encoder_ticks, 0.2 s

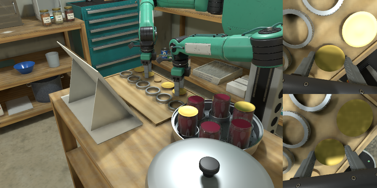R joints 96 64 -115 118 -97 72 -78, 484 -329 808, 0 0 -100, -74 -68 0, 64. L joints 86 7 -102 97 85 -79 34, 483 -84 808, 0 0 -100, -84 -54 0, 64. Torso joints 563. Base. Camera 1136 624 1326, -47 -74 -49, -83 56 -5
3145,2777,740,3393,943,2866,1162,64,3028,2128,893,3156,3010,1153,2431,64,563,0,0,2048

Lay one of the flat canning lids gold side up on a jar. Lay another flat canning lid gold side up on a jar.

3144,2777,740,3393,943,2866,1162,62,3029,2128,893,3156,3011,1154,2431,62,566,0,0,2048
